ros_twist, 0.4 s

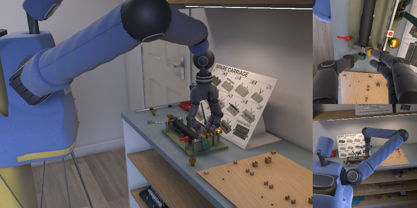R 670 -268 107, 1 1 -100, 96 29 1, 28, tips 0 -26 176, 15 24 178, -15 24 178. Base. Camera 323 -1454 597, 13 94 -30, 99 -15 -5

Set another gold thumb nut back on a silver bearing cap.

twist: {linear: {x: -0.051, y: -0.066, z: 0.002}, angular: {x: -0.01, y: 0.01, z: 1.72}}
gripper: {position: 0.027}
thumb: {thumb_x: 0.000, thumb_y: 0.000, thumb_z: 0.000}
index: {index_x: 0.000, index_y: 0.000, index_z: 0.000}
middle: {middle_x: 0.000, middle_y: 0.000, middle_z: 0.000}
cmd_vel: {linear: {x: 0.000, y: 0.000}, angular: {z: 0.000}}
